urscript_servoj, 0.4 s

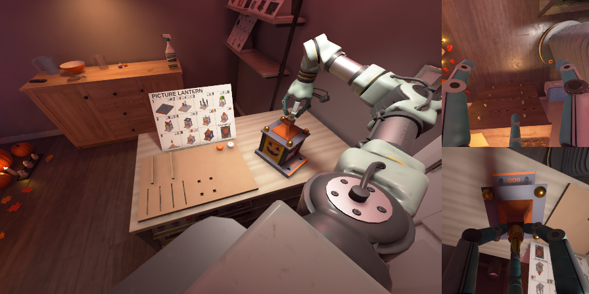R joints 80 93 -69 86 -134 126 73, 323 -646 254, 0 0 -100, 57 82 0, 31, tips 0 -23 146, 20 12 147, -20 11 146. L joints 54 95 -40 116 -126 126 -111, 308 502 277, 0 0 -100, 0 -100 0, 142, tips 0 82 147, 71 -41 147, -71 -41 147. Torso joints 407. Base. Head -40 46. Camera 85 -52 643, 53 -45 -72, -65 -76 0
servoj([1.3902, 1.6164, -1.2041, 1.4934, -2.3455, 2.1907, 1.2798]) # right
rq_move(200) # right
set_thumb([0.000, -0.023, 0.146]) # right
set_index([0.020, 0.012, 0.147]) # right
set_middle([-0.020, 0.011, 0.146]) # right
servoj([0.9420, 1.6562, -0.7055, 2.0242, -2.1932, 2.1971, -1.9408]) # left
rq_move(0) # left
set_thumb([0.000, 0.082, 0.147]) # left
set_index([0.071, -0.041, 0.147]) # left
set_middle([-0.071, -0.041, 0.147]) # left
set_torso([0.407])
set_base([0.000, 0.000, 0.0000])
set_head([-0.7011, 0.7996])

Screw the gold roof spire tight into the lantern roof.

servoj([1.3125, 1.6146, -1.1297, 1.4945, -2.3448, 2.1901, 0.1798]) # right
rq_move(199) # right
set_thumb([0.000, -0.024, 0.146]) # right
set_index([0.021, 0.012, 0.147]) # right
set_middle([-0.021, 0.012, 0.146]) # right
set_base([0.000, 0.000, -0.0001])
